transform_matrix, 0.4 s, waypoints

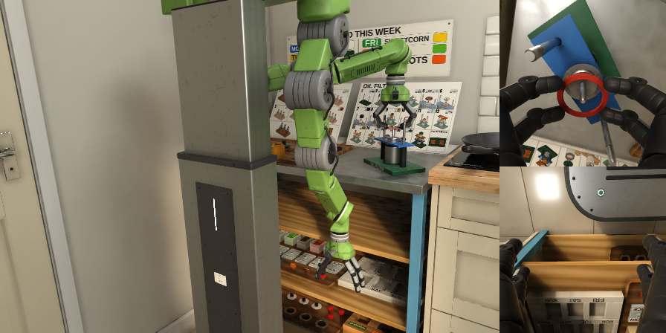R 210 -182 513, 0 0 -100, 0 100 0, 126, tips 18 -74 147, 18 74 147, -18 74 147, -18 -74 147. L 450 -263 997, -2 0 -100, -33 94 0, 38, tips 18 27 130, 18 -27 130, -18 -27 130, -18 27 130. Base. Camera -904 -747 1247, 74 62 -25, 63 -77 -6
right matrix: -1.000 0.000 -0.003 0.210 0.000 1.000 0.000 -0.182 0.003 0.000 -1.000 0.513; gripper: 0.126; thumb: 0.018 -0.074 0.147; index: 0.018 0.074 0.147; middle: -0.018 0.074 0.147; ring: -0.018 -0.074 0.147
left matrix: -0.943 -0.332 -0.017 0.450 -0.332 0.943 -0.002 -0.263 0.017 0.003 -1.000 0.997; gripper: 0.038; thumb: 0.018 0.027 0.130; index: 0.018 -0.027 0.130; middle: -0.018 -0.027 0.130; ring: -0.018 0.027 0.130
base: 0.000 0.000 0.000

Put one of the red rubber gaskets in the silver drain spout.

right matrix: -1.000 0.000 -0.001 0.211 0.000 1.000 -0.001 -0.181 0.001 -0.001 -1.000 0.514
left matrix: -0.944 -0.331 -0.012 0.452 -0.331 0.944 -0.018 -0.262 0.018 -0.013 -1.000 0.976; gripper: 0.035; thumb: 0.018 0.026 0.130; index: 0.018 -0.026 0.130; middle: -0.018 -0.025 0.130; ring: -0.018 0.026 0.130
